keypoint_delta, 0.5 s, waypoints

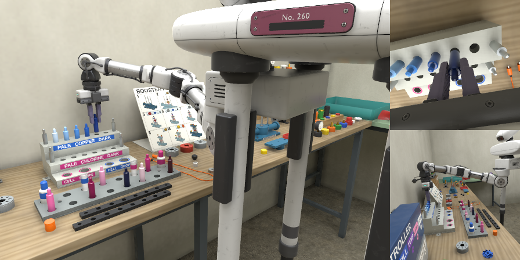R -394 274 1088, 0 100 0, 77 0 64, 17. Base. Camera 1292, 0 28 96, 100 0 0

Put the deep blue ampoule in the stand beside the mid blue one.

R500519501504499502497500496 B500500500
